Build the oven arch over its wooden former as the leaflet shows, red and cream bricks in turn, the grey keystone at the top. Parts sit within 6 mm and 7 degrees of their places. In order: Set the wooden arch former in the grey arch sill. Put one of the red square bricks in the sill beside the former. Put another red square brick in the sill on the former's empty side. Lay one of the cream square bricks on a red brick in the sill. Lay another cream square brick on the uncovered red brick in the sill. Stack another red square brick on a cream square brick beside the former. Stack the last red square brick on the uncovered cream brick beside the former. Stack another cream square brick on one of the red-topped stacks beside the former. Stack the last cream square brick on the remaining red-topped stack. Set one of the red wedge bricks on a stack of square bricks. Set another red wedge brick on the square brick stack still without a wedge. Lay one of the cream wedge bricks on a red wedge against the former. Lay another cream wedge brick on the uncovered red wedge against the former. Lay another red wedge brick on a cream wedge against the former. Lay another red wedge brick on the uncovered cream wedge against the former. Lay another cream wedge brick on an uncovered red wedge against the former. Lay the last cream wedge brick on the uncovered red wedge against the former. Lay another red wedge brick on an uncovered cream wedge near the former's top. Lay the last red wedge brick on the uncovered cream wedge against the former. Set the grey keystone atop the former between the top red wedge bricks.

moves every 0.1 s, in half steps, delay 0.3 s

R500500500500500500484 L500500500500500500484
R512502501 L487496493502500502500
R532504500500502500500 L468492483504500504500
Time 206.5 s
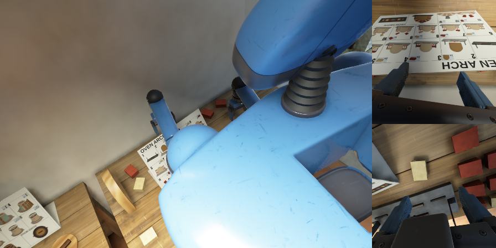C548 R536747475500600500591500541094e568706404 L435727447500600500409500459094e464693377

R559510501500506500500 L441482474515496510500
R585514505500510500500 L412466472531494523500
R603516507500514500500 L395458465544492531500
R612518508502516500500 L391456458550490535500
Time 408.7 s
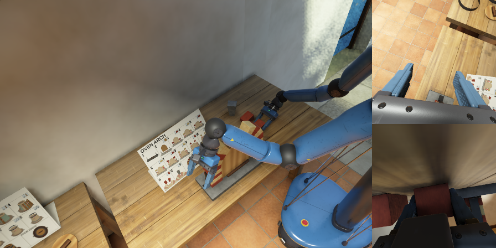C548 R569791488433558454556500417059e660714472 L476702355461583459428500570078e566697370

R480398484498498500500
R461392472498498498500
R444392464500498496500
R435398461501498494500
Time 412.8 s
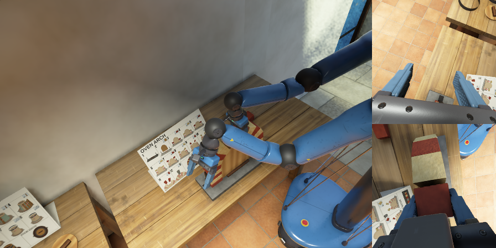C548 R530721426515598510557500418059e600664437 L476702355461583459428500570078e566697370

R502500500
hold
hold
hold
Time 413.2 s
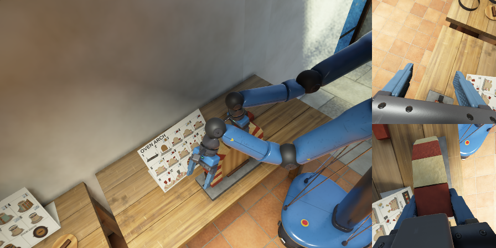C548 R530722427515598510557500418059e600665437 L477702355461583459428500570078e566697370

hold
hold
hold
hold
R500500502
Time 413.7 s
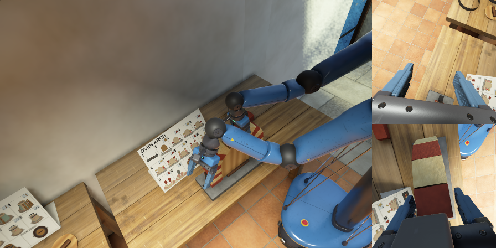C548 R531722427515598510557500418078e600665437 L477702355461583459428500570078e566697370

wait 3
R500478500
R500456500
R500442500
R498440504
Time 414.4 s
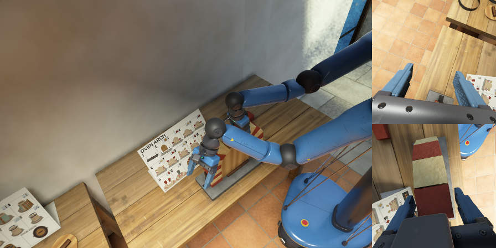C548 R531721427515598510557500418078e600665437 L477702355461583459428500570078e566697370

R487448524491500507500
R473462545479502514500
R471478566470502521500
R477490579465502528500
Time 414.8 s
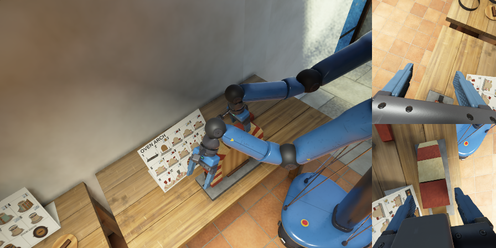C548 R530709428514599509557500418078e599664439 L477702355461583459428500570078e566697370

R493506583465502530500
R511520579469502530500
R529534575473502529500
R540544572479502527500
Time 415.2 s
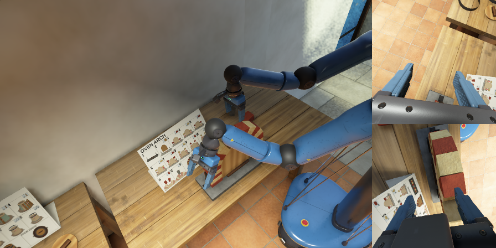C548 R524705443496599486556491418078e603675455 L476702355461583460428500570078e566697370

R550554571485502524500
R558560572489502523500
R563562577496504521500
R561560580504504516500
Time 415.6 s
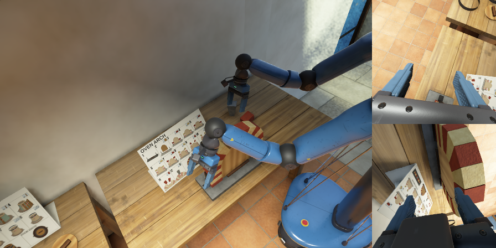C548 R530713460475592468558487419078e620693467 L477702355461583459428500570078e566697370

R553552579507504511500
R542540574511504509500
R529526557
R514514539504502502500
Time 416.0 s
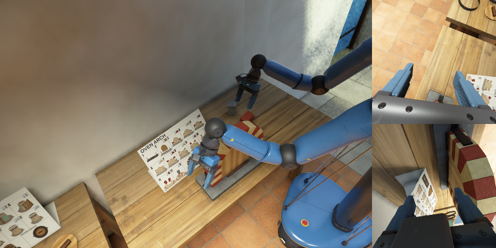C548 R544726477462586467557494418078e637705471 L477702355461583459428500570078e566697370

R506506519
R503502506
hold
hold
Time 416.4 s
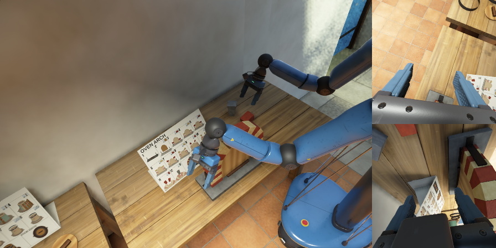C548 R549731488458586472555500417078e642707473 L477702355461583459428500570078e566697370

R500502500 L502502500
R500510500e498510500 L500512500e500512500
R500524500e498526500 L500524500e498526500
R500536500e498538500 L500536500e498538500
R500546500e500542500 L500544500e502542500
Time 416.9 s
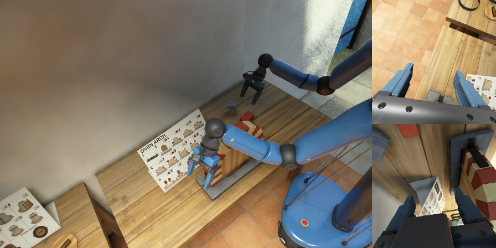C548 R549732489458587472555500417078e642708473 L477702355461583459428500570078e566698370

R500552500e502542498 L500550500e504544500
R500546500e500540500 L500546500e502542500
R502538500e498540500 L500540500e500540500
R502538498e498540500 L502538500e500540500
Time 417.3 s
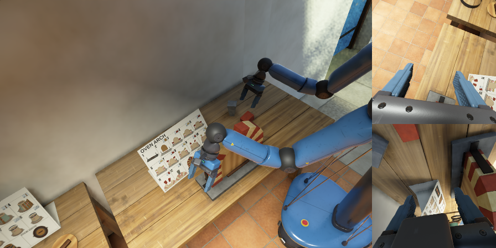C548 R549741489458587472555500417078e642717473 L477711355461583459428500570078e567707370

R500540498e500540500 L502538500e500540500
R500540500e498540500 L500540500e500540500
R500538500e498540500 L500540500e500540500
R500538500e498540500 L500538500e498540500
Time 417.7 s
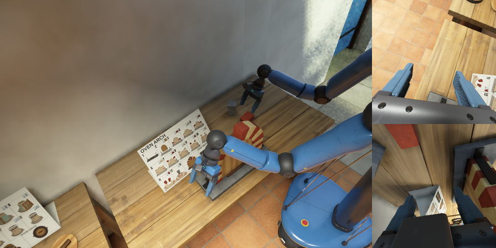C548 R549751488458587472555500417078e642726472 L477721355461583459428500570078e567716370

R500538500e498540500 L500538500e498540500
R502540500e498540500 L500540500e500540500
R502538500e498540500 L500538500e500540500
R500536500e498540500 L502536500e498540500
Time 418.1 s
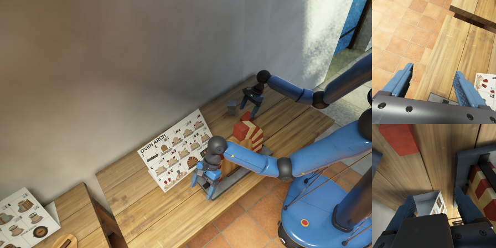C548 R549759488458587472555500417078e642735473 L477730355461583459428500570078e567725370

R500530500e496538502 L502530500e496538500
R500518500e496528500 L500518500e496526500
R500506500
hold
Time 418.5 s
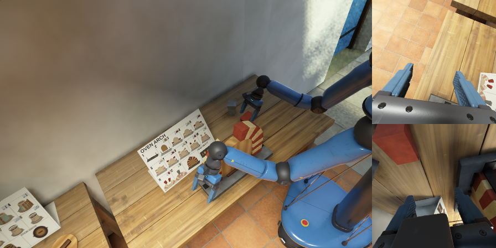C548 R549768488458587472555500417078e642744473 L477739355461583459428500570078e566734370

hold
hold
hold
R511508523502498496500
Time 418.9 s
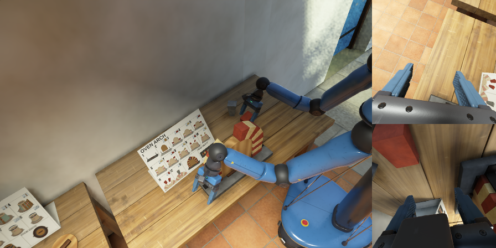C548 R549769489458587472555500417078e642745473 L476740355461583459428500570078e566735371

R520516550
R528524573
R534530585
R526528570500500502500
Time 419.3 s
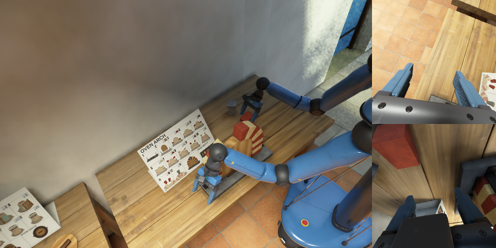C548 R550770492460587473556500417078e642745475 L477740355461583460428500570078e566735370

R517520544
R508512521
R501502506500500500500
hold
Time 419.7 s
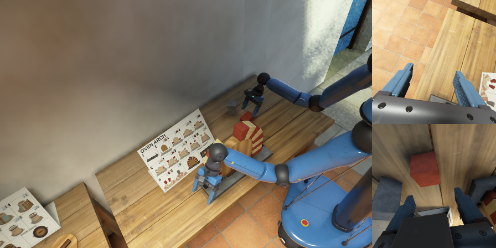C548 R556776508459587472556500417078e644744480 L477740356461583459428500570078e566735370

hold
R498520498
R495542494500500502500
R493552493
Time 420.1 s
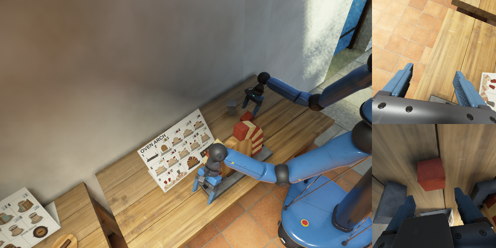C548 R556777509459587472556500417078e644744481 L477740355461583459428500570078e566735370

R493554493
R495548494
R496538496500500500464
R498522496
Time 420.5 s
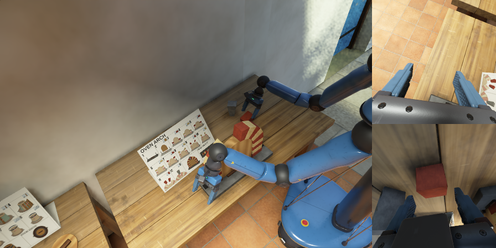C548 R555786508459587472556500417078e645745479 L477740355461583459428500570078e566735370

R500510498
hold
hold
hold
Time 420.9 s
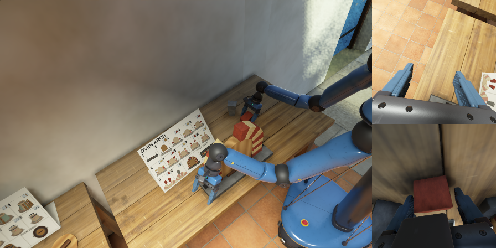C548 R554793507459587472556500417078e645745479 L477740355461583459428500570078e566735370

hold
hold
hold
R500476500
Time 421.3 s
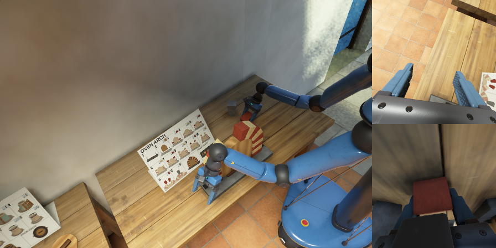C548 R554794507459587472556500417059e645745479 L477740355461583459428500570078e566735370

R500452500
R498434498502498502500
R497426490502494504500
R485418474509480511500
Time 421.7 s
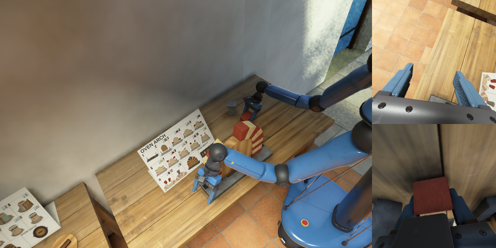C548 R554789507459587472556500417059e644745479 L476740355461583459428500570078e566735370

R471412455518464518500
R461406442525456523500
R458400434529450527500
R456398432529448527500
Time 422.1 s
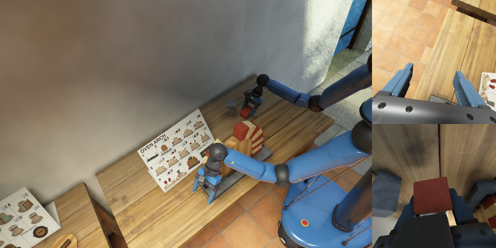C548 R551772502456586473567511427059e642744478 L477740355461583459428500570078e566735370

R456400430531448527500
R456402430533446526500
R456404428535446524500
R456406427535446524500
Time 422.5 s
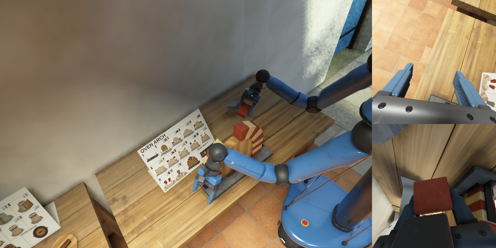C548 R541750487449582474584540463059e635741475 L476740355461583459428500570078e566735370

R455406425537444526500
R455408423539444526500
R455412421539444524500
R457418420539444524500
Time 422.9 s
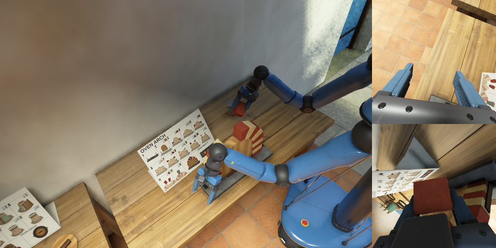C548 R531730471445579473579559513059e623734470 L476740355461583459428500570078e566735371

R459422422541444524500
R461428422541442522500
R463436422541442522500
R465446421541442522500
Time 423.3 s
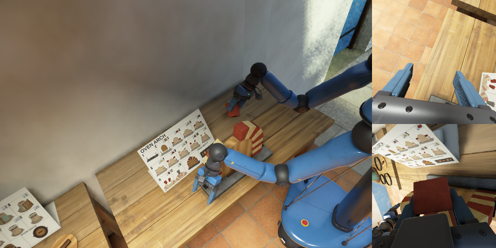C548 R522712453442577473551560561059e611723462 L476740355461583459428500570078e566735371

R469456423540442520500
R475468424540442518500
R482484426540440518500
R490510429538440516500
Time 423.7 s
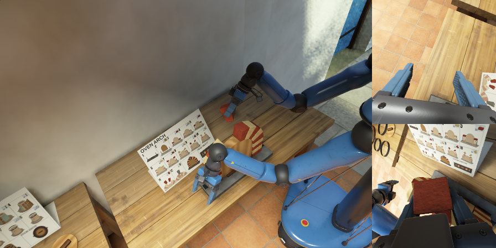C548 R514700436443577471508540591059e603712453 L476740355461583459428500570078e566735371

R499532436536442514500
R506558449529450509500
R512572464521460506500
R510562481510474503500
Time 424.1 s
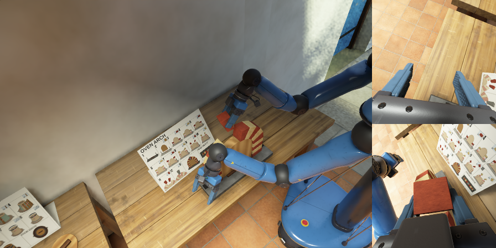C548 R511702420447579469462511592059e601709445 L476740355461583459428500570078e566735371

R505542491504488502500
R504520498
hold
hold
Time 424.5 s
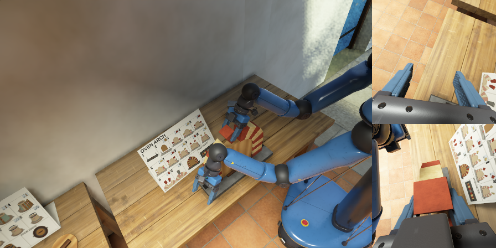C548 R513716415452581467444501583059e605714443 L476740355461583459428500570078e566735370

hold
hold
R502510502
R502522502
R500526500
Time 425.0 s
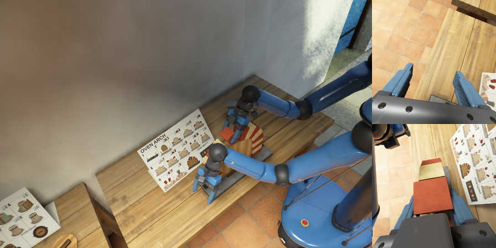C548 R513717414452581467444500583059e606715443 L476740355461583459428500570078e566735370

R498520498
R493512495
R493506493
R495502494
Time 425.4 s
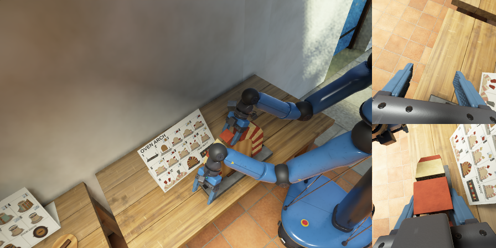C548 R512722415452581467444501583059e607717444 L476740355461583459428500570078e566735371

R498502496500500500519
hold
R500500500
hold
